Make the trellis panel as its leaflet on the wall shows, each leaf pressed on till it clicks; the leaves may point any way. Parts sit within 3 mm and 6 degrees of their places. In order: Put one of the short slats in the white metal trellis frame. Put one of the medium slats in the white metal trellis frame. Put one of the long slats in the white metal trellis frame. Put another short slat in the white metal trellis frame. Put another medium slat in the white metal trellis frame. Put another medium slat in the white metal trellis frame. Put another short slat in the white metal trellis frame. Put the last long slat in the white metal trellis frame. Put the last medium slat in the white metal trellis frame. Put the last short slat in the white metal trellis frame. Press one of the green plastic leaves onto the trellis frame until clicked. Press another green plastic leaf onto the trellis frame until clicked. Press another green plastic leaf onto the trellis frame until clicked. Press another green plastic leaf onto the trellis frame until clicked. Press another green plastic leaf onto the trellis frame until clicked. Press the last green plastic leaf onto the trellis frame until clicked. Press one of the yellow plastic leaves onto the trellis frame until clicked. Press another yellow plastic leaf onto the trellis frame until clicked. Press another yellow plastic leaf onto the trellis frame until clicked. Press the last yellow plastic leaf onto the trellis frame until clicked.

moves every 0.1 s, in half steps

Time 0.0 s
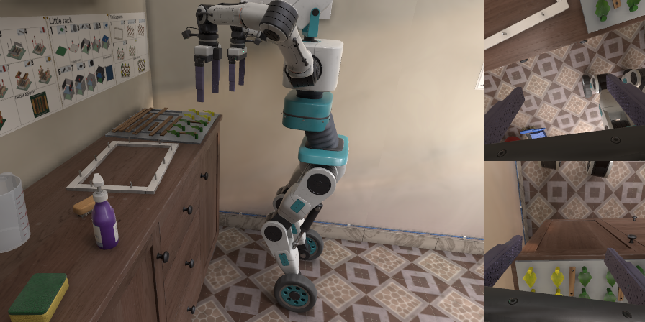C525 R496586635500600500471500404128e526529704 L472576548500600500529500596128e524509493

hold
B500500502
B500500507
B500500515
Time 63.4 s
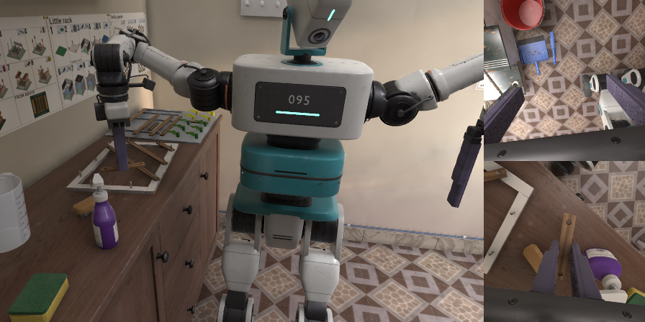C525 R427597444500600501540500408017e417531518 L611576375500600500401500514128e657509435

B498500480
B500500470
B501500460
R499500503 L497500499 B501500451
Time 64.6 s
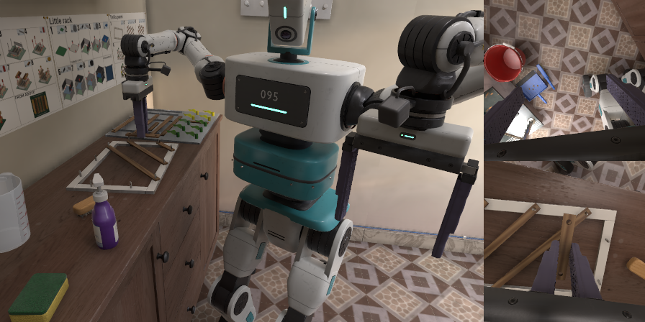C525 R425597504500600500489500401017e454531574 L551576353500600500421500561128e620508382

B500500424
B500500428
B500500433
B500500439
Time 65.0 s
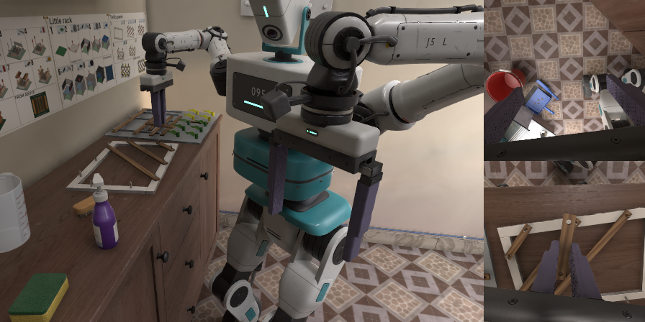C525 R433597529500600500467500406017e477531590 L523576353500600500436500577128e597508367

B500500446
B500500455
B500500464
R499500498 L502500499 B500500474
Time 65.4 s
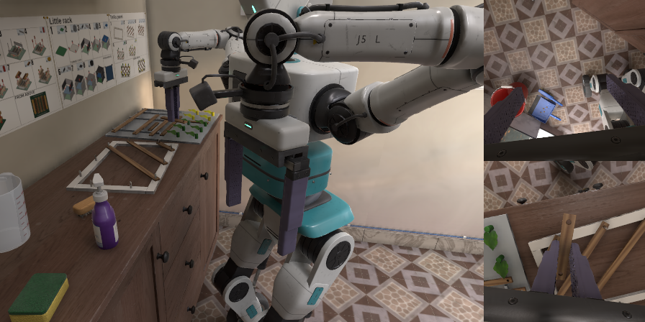C525 R441597542500600500455500411017e493531598 L507576356500600500447500585128e581508359

B500500484
R499500498 L502500499
hold
hold
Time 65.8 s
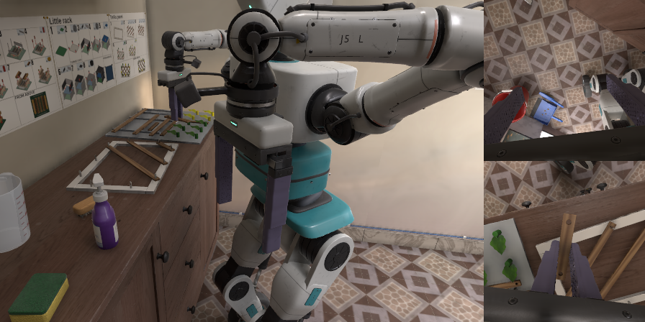C525 R443597546500600500452500412017e496531599 L503576358500600500450500587128e578509358

R500500500500498500500
hold
hold
R486504484500502500500
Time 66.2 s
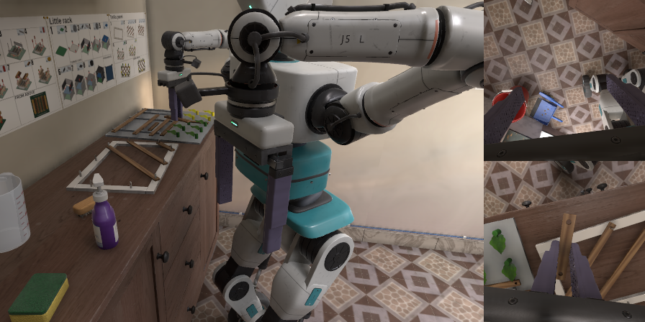C525 R443597546500600500453500412017e496531599 L503576358500600500450500587128e578509358

R470510468
R452516447500506500500
R436520433500508500500
R430524424500508500500
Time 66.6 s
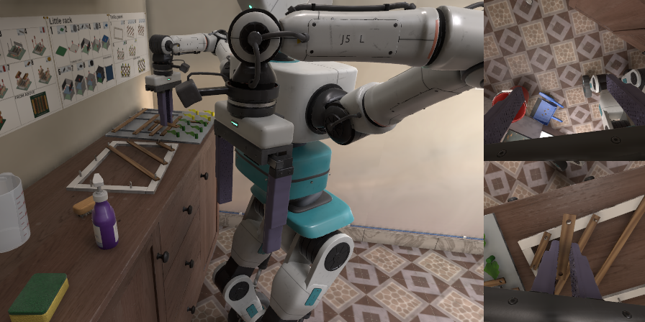C525 R436599537501600500450501414017e475536597 L503576358500600500450500587128e578509358

R429524422499510503500
R429524422499512503500
R429524422499512503500
R427524423501512502500e408580415
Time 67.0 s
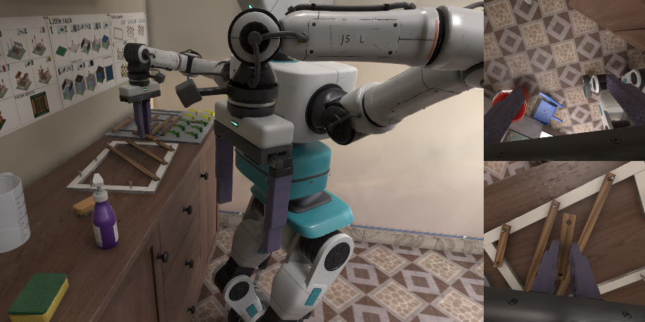C525 R418605519501600500442500419017e449557584 L503576358500600500450500587128e578509358

R427522423501512502500e422554412
R428522421499512503500e436526419
R427522422499512503500e447512423
R426522424499510503500e452498423
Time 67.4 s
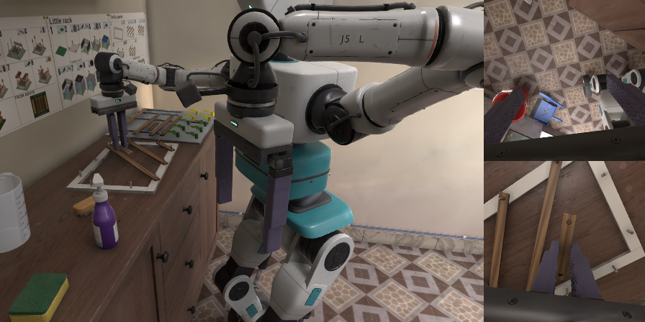C525 R402610502502600500434501424017e433565566 L503575358500600500450500587128e578508358

R428524425499510503500e458496423
R430522429500508504500e466506421
R436518433500506504500
R451514450499504503500
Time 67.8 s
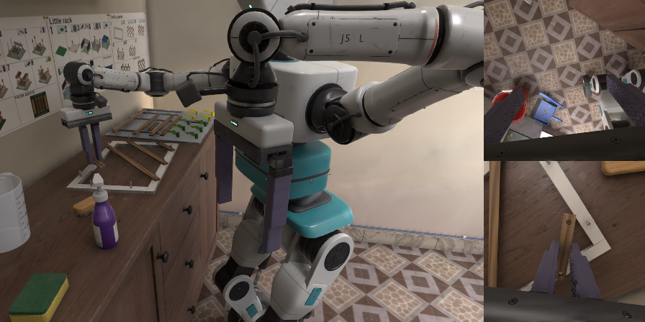C525 R388615486501600501430502429017e425566548 L503576358500600500450500587128e578508358

R466508469499504503500
R481504487
hold
R497500499
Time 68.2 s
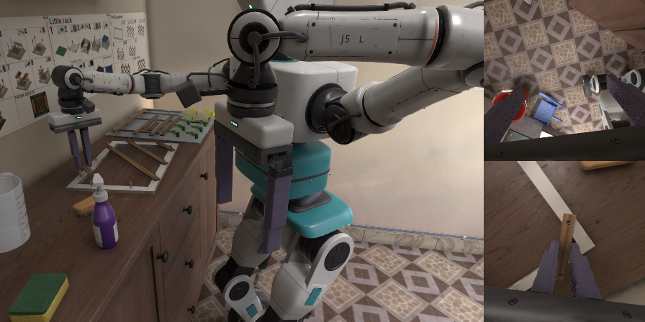C525 R383616482500600500429501430017e424566542 L503576358500600500450500587128e578508358

hold
hold
hold
R497512503
R496524506
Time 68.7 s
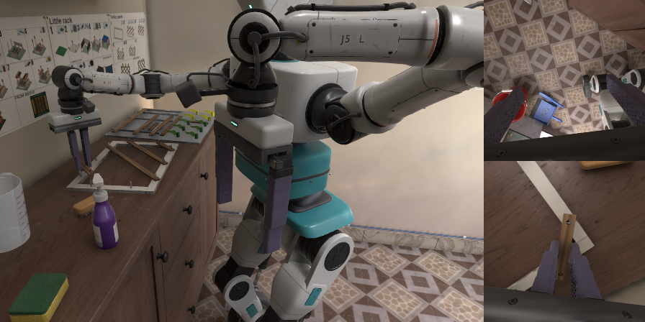C525 R383617482500600500429500430017e424566542 L503576358500600500450500587128e578508358

R496534506500502500500
R497538503
R498536501
R500530500
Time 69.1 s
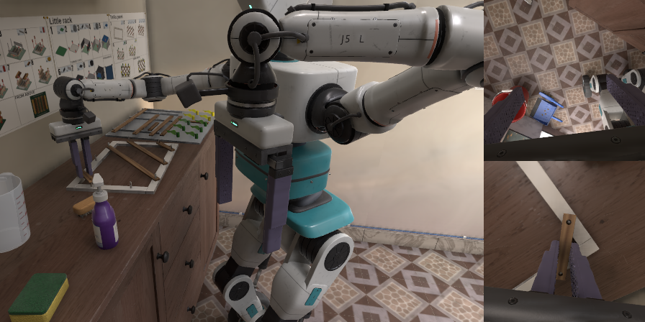C525 R382625483500600500428500431017e425569543 L503576358500600500450500587128e578508358

R500524500498500501500
R500518500
hold
hold
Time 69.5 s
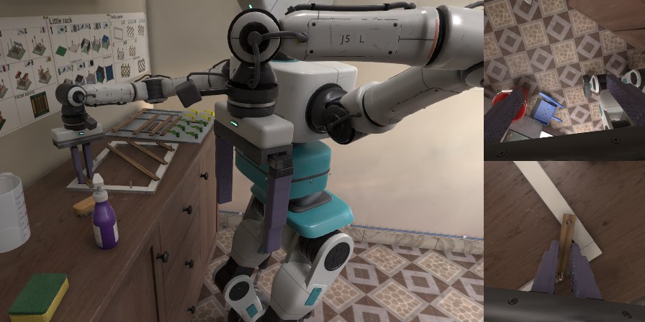C525 R382629483500600500428500431017e425571544 L503576358500600500450500587128e578508358

hold
R500500500500500500510
R499500498500500500508
hold
R500500500
hold
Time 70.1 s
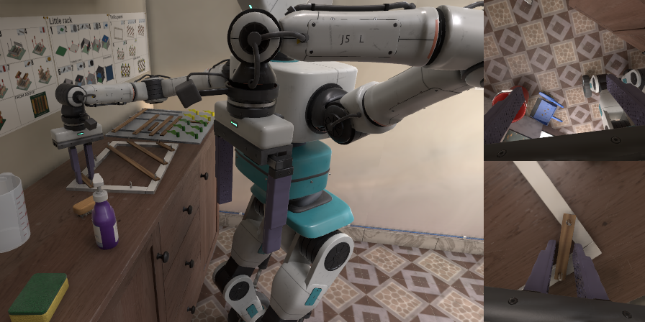C525 R382629483500600500428500431027e425571544 L503576358500600500450500587128e578508358

hold
hold
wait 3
R500482500
R499462503
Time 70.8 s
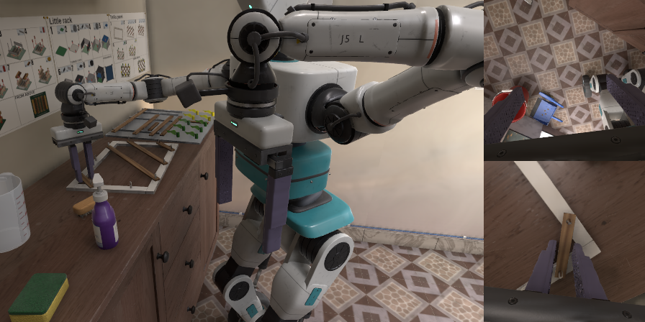C525 R382626483500600500428500431025e425570544 L503576358500600500450500587128e578508358

R501440522500504500500
R505430544500508500500
R506446574500512500500
R508470598502516499500
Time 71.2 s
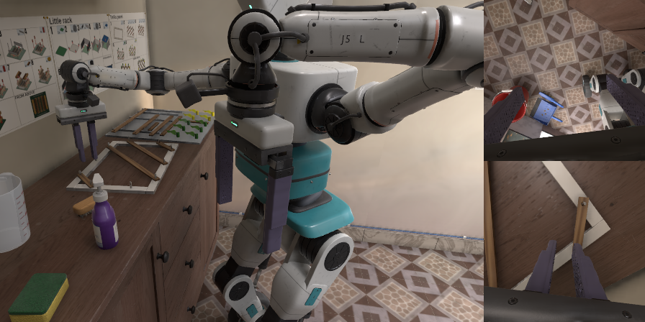C525 R383614495499600500423499436025e426565551 L503576357500600500450500587128e578508358

R509488610501520497500
R509492610499522498500
R511496610499524498500
R509496610502526499500
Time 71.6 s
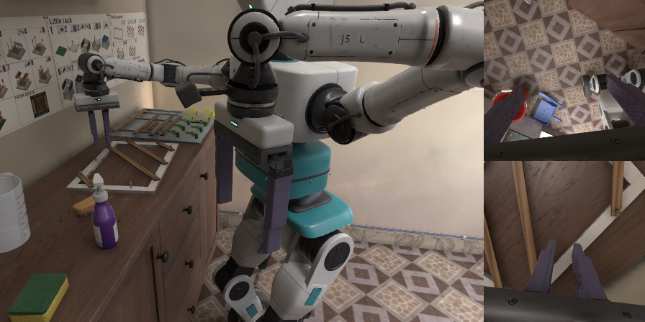C525 R385612519500600499413499450025e436561570 L503576358500600500450500587128e578508358

R509496610502528499500
R509496610500528500500
R509498610500528500500
R509500610502528499500
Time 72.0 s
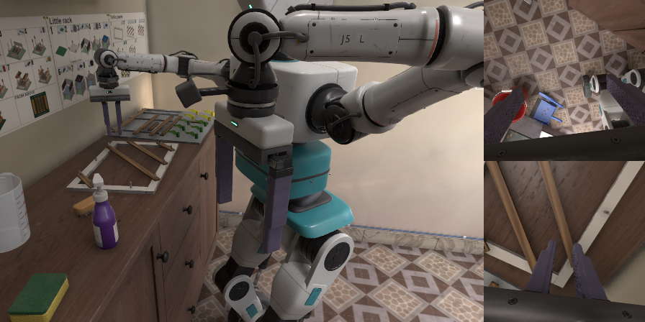C525 R388612543500600500405500470025e448555584 L503576358500600500450500587128e578508358

R509502610502528499500
R509504610500528500500
R509504610500526500500
R509506610500526500500
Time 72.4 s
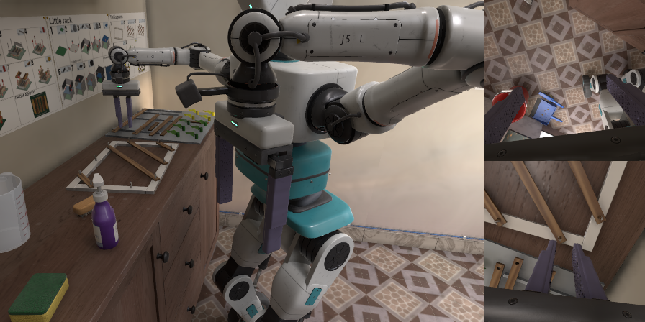C525 R390613567500600500401500490025e460548592 L503576358500600500450500587128e578508358

R506508609500524500500
R506508609500524500500e528488513
R509508606502522499500
R508506600502518499500
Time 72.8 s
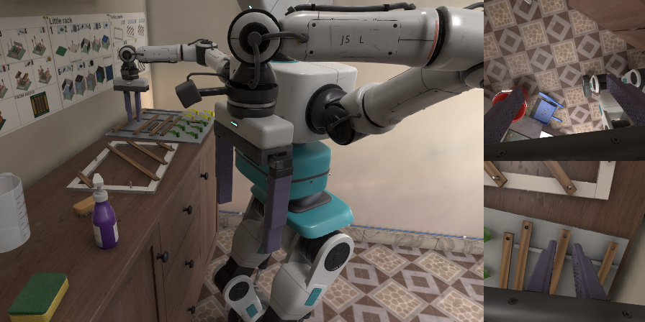C525 R391614588500600499400500506025e466544595 L503576358500600500450500587128e578509358

R506506576502512499500
R504504551501508502500
R502502528
hold
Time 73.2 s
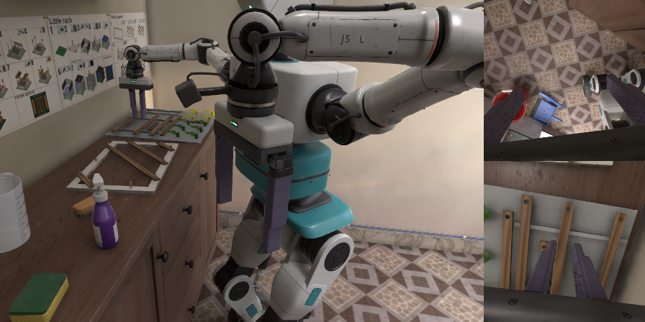C525 R393615600500600500401500512025e468543595 L503576358500600500450500587128e578509358

hold
R500500500
hold
hold
R502504514
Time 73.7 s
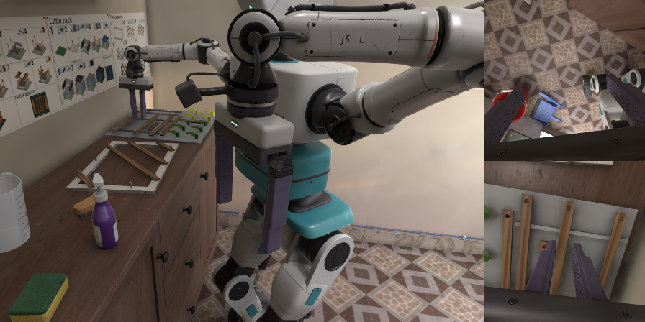C525 R393615600499600500401500512025e468543595 L503576358500600500450500587128e578509358

R504506529
R507510545500502500500
R507514554
R507518554
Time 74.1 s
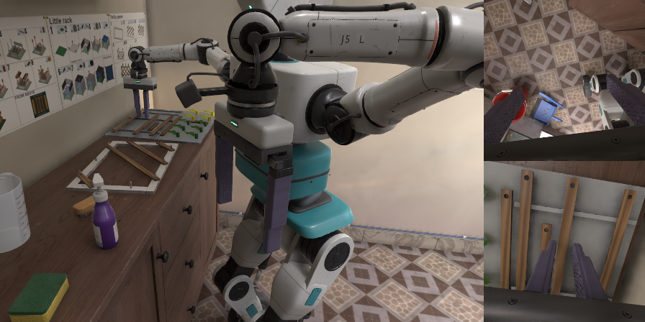C525 R394618611500600500401500513025e468543595 L503576358500600500450500587128e578509358

R508522547
R505526535
R504530522
R502530510502502499500
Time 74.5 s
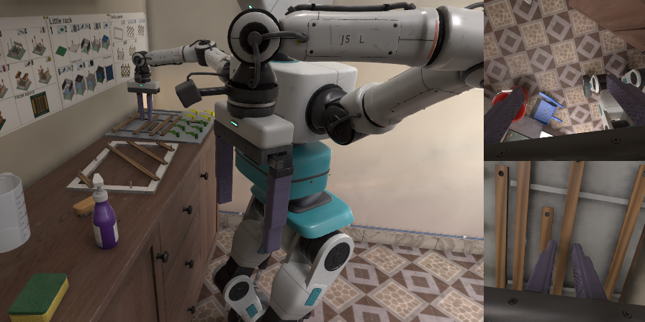C525 R395623617500600500401500513025e467544595 L503576358500600500450500587128e578509358

R502526504
R500522500500500500500
R500518500
hold
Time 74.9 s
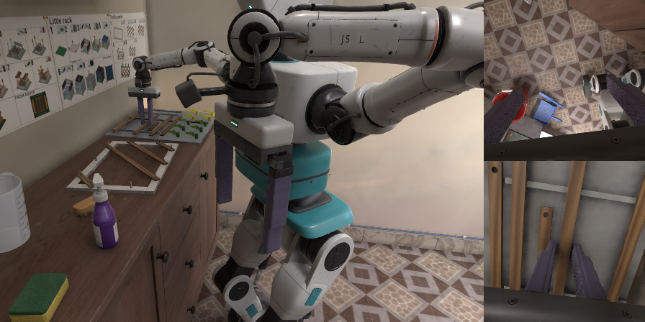C525 R396628618500600500401500513025e466545595 L503576358500600500450500587128e578509358

hold
R500500500
R500500500500500500475
hold
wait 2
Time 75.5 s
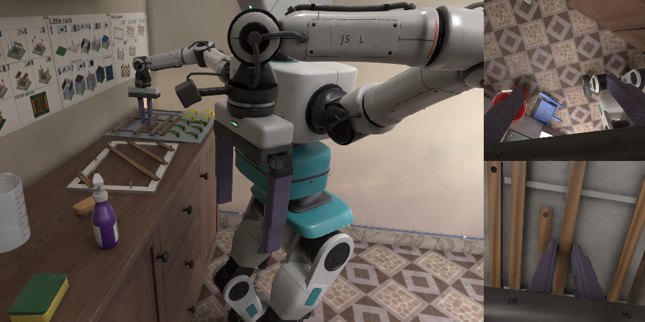C525 R396628618500600500401500513017e465545594 L503576358500600500450500587128e578509358

hold
hold
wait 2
R500482500
R500460496
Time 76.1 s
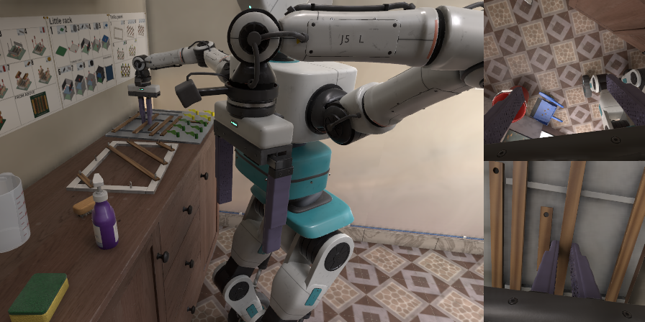C525 R396627618500600500401500513017e466545595 L503576358500600500450500587128e578509358

R500440476500496500500
R502434451500492500500
R503450421500488500500e524490509
R504474399500484500500
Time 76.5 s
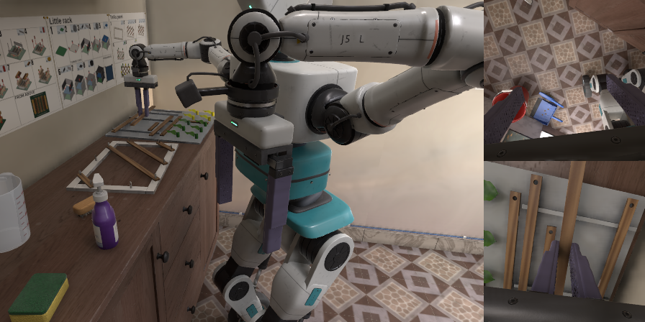C525 R396614604499600501400499506017e470542596 L503576358500600500450500587128e578509358

R504488388499478498500
R503494386497476499500
R503496386497476499500
R503496386497474499500
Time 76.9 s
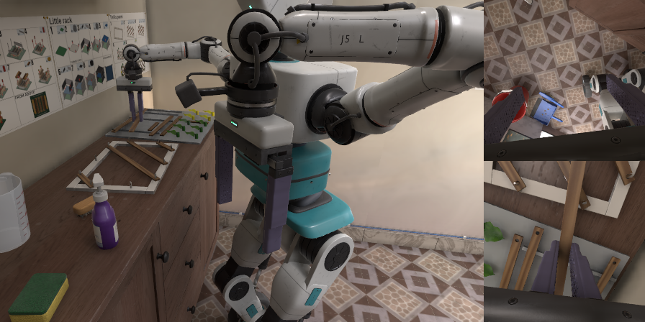C525 R396612580500600501401500489017e470542596 L503576358500600500450500587128e578509358

R503498386497472499500
R503498386499472498500
R504498388499472498500
R503500386497472499500
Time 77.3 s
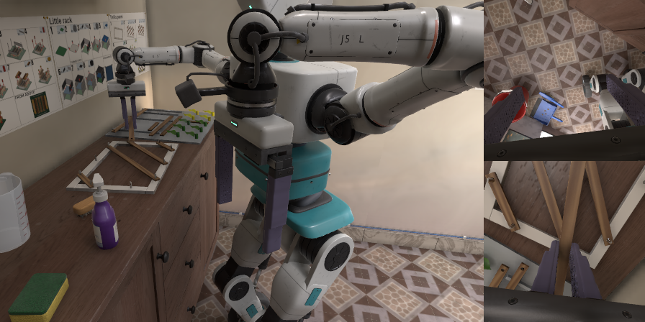C525 R397612558500600500405500470017e463546593 L503576358500600500450500587128e578509358

R503502386498472501500
R504504388500472500500
R504506388500472500500
R504508388500474500500
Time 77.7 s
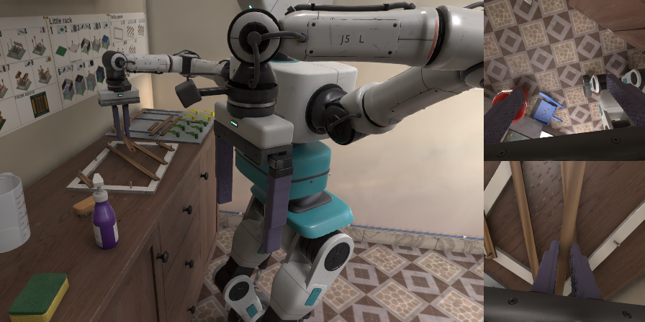C525 R397613534500600500413500451017e450555586 L503576358500600500450500587128e578509358

R502510389498476501500e437534439
R502512389498476501500
R503512391498478501500
R504512399500482500500
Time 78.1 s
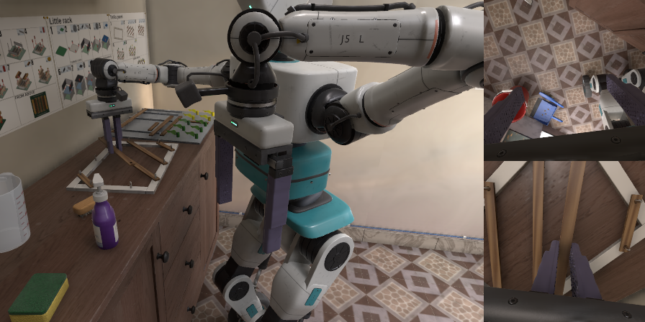C525 R397615507500600500424500435017e437562572 L503576358500600500450500587128e578509358

R502510422500488500500
R501508449498492501500
R501502473
R499500489
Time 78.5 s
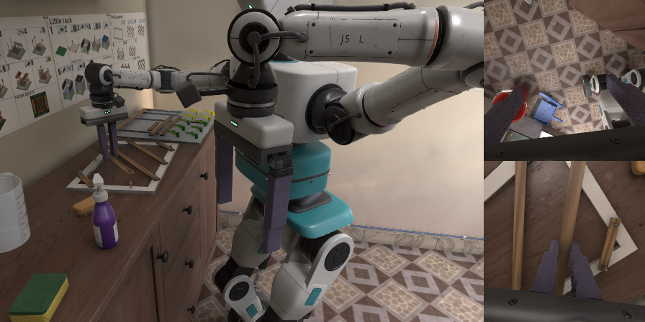C525 R398616497499600500428499431017e432566562 L503576358500600500450500587128e578509358

hold
R500500500
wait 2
R500514500
R500528500
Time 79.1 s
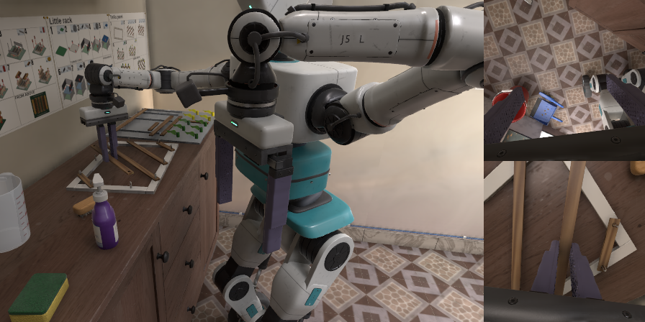C525 R398618497499600499428499431017e432566562 L503576358500600500450500587128e578509358

R501538502502500499500
R501540502
R500536500
R500532500
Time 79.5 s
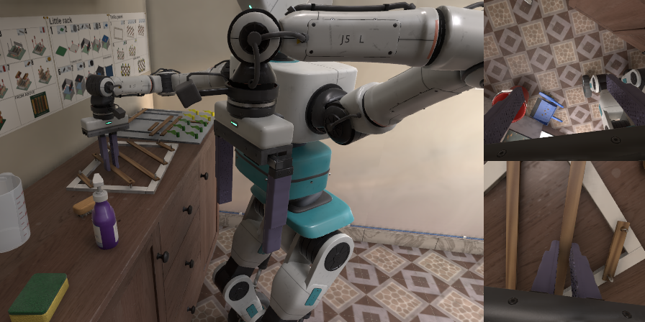C525 R398626497500600500428500431017e432569563 L503576358500600500450500587128e578509358

R502526499
R502518499
R502510499
hold
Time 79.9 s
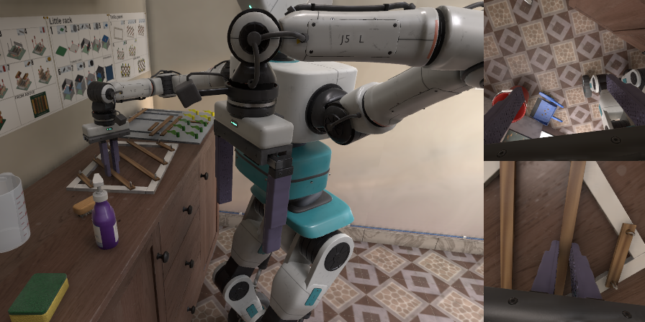C525 R398630497500600500428500431017e433570563 L503576358500600500450500587128e578509358

hold
R500502500499500498510
R502502499499500498508
hold
hold
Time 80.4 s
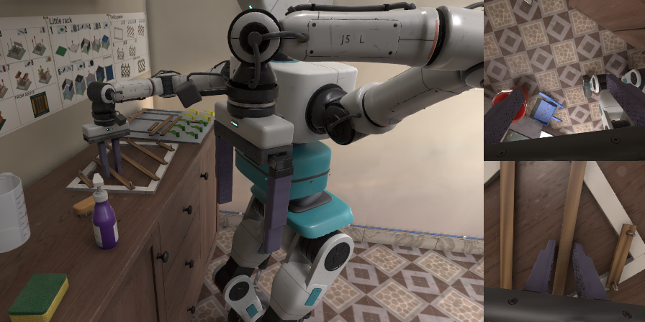C525 R398630497500600500428500431027e433570563 L503576358500600500450500587128e578509358

hold
hold
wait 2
R498482501
R499460503
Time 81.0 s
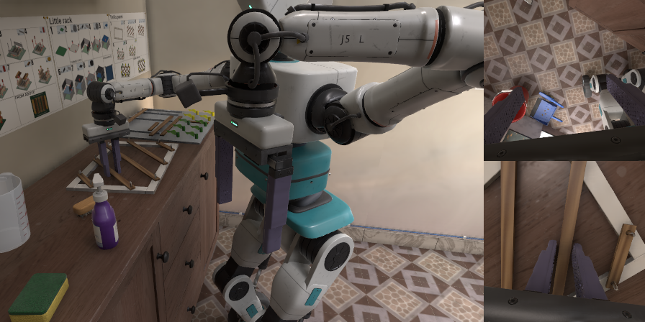C525 R398630497501600500428500431025e433569563 L503576358500600500450500587128e578509358

R501436517500502500500
R505424535500506500500
R509442567500512500500
R512468593500518500500
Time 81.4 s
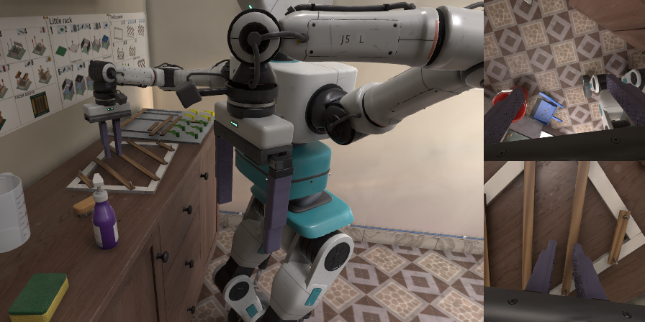C525 R398616502500600499426500433025e435564569 L503576357500600500450500587128e578509358

R514486608500524500500
R513490611502526499500
R514494608501528497500
R514496608499530498500
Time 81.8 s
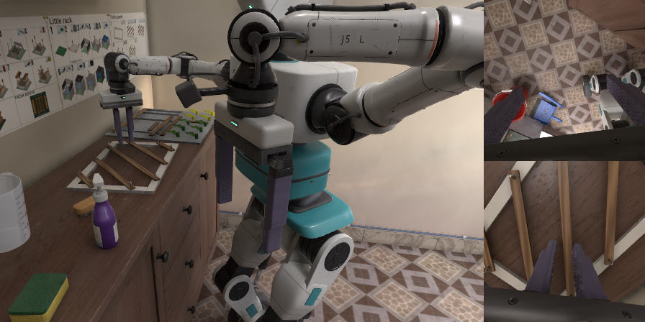C525 R402612529500600500413500450025e450555586 L503576358500600500450500587128e578509358

R513496609500532500500
R513496611502532499500
R514500608502532499500e572456533
R514502608500532500500e569462526
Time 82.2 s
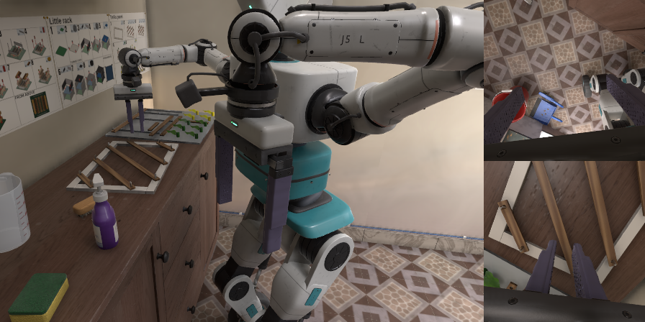C525 R405612552500600500404500473025e467543595 L503576358500600500450500587128e578509358

R513504609500532500500
R513506611500530500500
R515508610502528499500
R514508608502526499500
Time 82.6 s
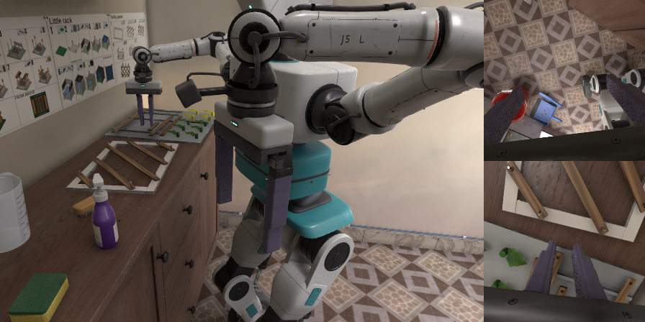C525 R408613573500600499400500493025e480536598 L503576358500600500450500587128e578509358

R513508604500524500500
R511508596500520500500e524496504
R509506573503514501500e517500503
R507504549503510501500e510500502
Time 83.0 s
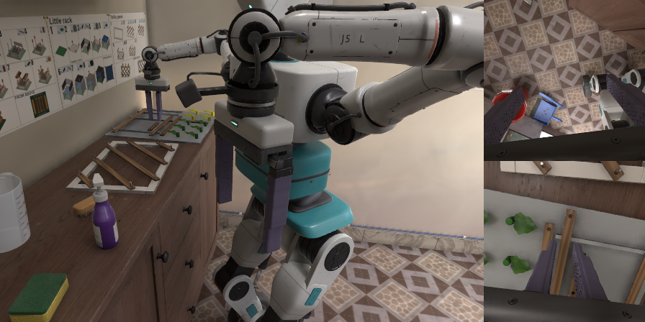C525 R411615596500600499401500510025e485534599 L503576358500600500450500587128e578509358

R504502527
hold
R501502502
hold
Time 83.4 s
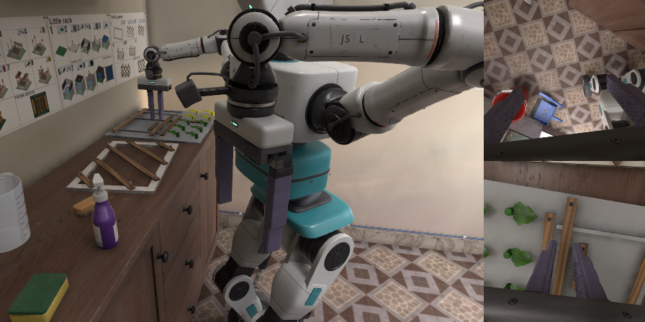C525 R412615600500600500401500512025e486534599 L503576358500600500450500587128e578509358

R500500500
hold
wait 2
R501502513
R502506528
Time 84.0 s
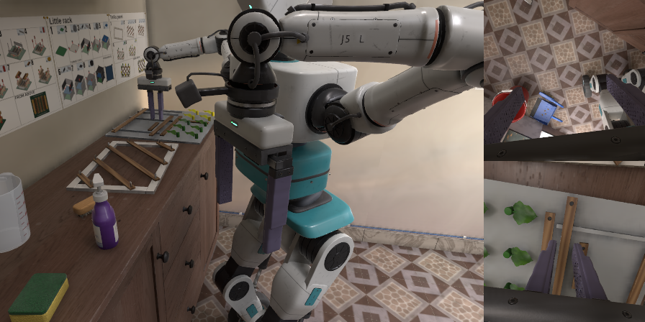C525 R412615601500600500401500512025e486534599 L503576357500600500450500587128e578509358

R504512542
R505516548500502500500
R505518548
R502520543
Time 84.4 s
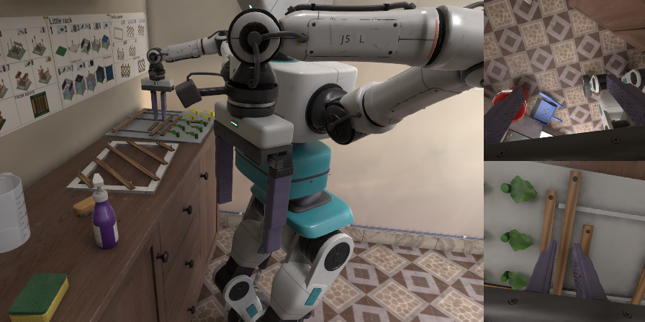C525 R413618610500600500401500513025e486535599 L503576358500600500450500587128e578509358

R503526530
R501530517
R500530509
R499526503
